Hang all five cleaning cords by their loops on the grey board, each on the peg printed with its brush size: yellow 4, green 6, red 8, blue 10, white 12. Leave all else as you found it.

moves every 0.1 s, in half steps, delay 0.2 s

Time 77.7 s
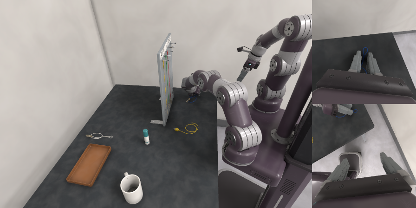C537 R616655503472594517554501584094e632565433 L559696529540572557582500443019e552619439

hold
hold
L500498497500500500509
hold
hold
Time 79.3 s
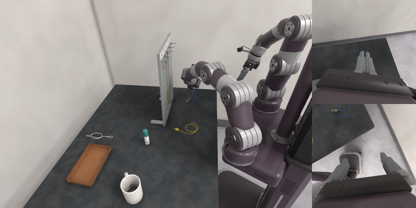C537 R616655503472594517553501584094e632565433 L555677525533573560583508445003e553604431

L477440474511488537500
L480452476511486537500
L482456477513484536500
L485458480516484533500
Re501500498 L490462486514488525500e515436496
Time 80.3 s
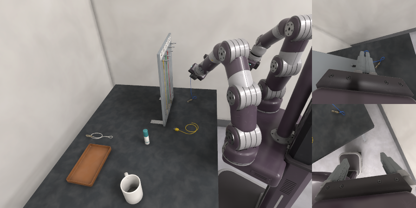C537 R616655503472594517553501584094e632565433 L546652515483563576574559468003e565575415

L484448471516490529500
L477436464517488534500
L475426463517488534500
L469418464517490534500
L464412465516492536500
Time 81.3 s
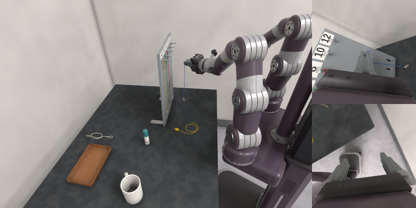C537 R616655503472594517553501584094e632565434 L534619500449520584535594499003e569567396

L482446480514496522500
L484458484513496516500
L489466488510498514500
L493476493506498509500
L496486495504498505500
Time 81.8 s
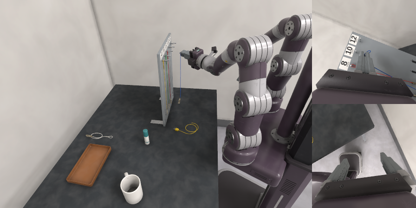C537 R616655503472594517554500584094e632565433 L528603494444497582514598513003e569565390

hold
hold
hold
hold
hold
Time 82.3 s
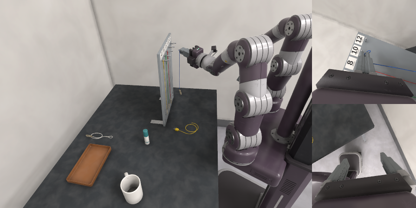C537 R616655503472594517554500584094e632565433 L527599493443492582509598516003e569565389

L498500499
hold
hold
hold
hold
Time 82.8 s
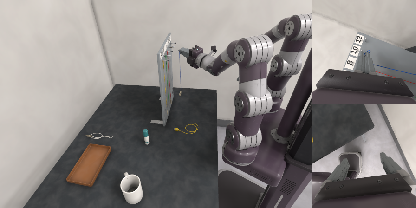C537 R616655503472594517554500584094e632565433 L527600493443492582509598516003e569565389

hold
hold
hold
hold
hold
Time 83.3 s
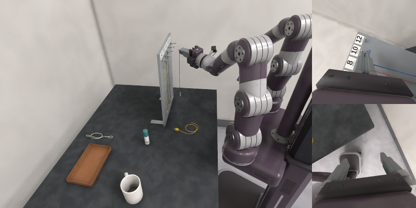C537 R616655503472594517554500584094e632565433 L527600493443492582509598516003e569565389

hold
hold
hold
hold
hold
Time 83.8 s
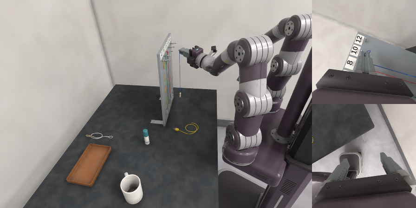C537 R616655503472594517554500584094e632565433 L527600493443492582509598516003e569565389

hold
hold
hold
hold
hold
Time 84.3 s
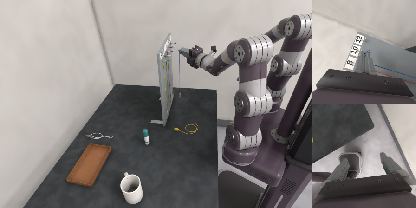C537 R616655503472594517554500584094e632565433 L527600493443492582509598516003e569565389

hold
hold
L494486505
L488472514
L480466518
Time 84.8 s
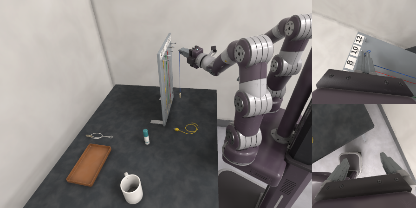C537 R616655503472594517554500584094e632565433 L527600493443492582509598516003e569565389

L474470516
L476484510
L480500501
L483508496
L482510495
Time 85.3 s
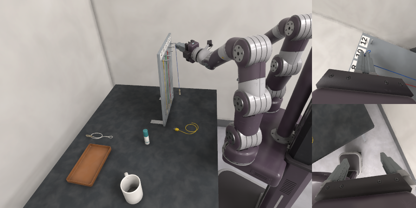C537 R616655503472594517554500584094e632565433 L522593497443492582509598516003e568565390

L480508498
L476504503
L478502507
L482500505
L490498503
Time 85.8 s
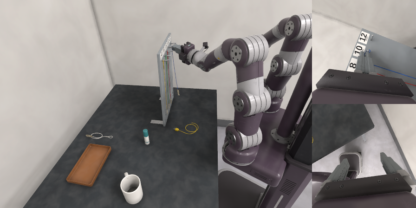C537 R616655503472594517554500584094e632565433 L518595497443492582509598516003e567566392

hold
hold
hold
L500500497
hold
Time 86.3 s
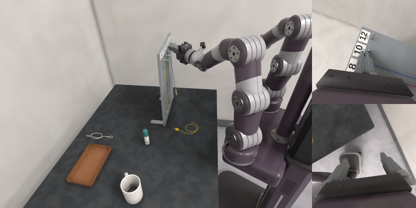C537 R616655503472594517554500584094e632565433 L515595498443492582509598516003e566566394

hold
hold
hold
hold
hold
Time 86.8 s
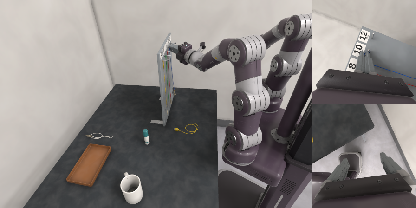C537 R616655503472594517554500584094e632565433 L515596498443492582509598516003e566566393

hold
hold
hold
hold
hold
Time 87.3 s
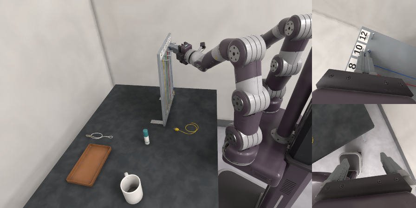C537 R616655503472594517554500584094e632565433 L515596498443492582509598516003e566566393

hold
hold
hold
hold
hold
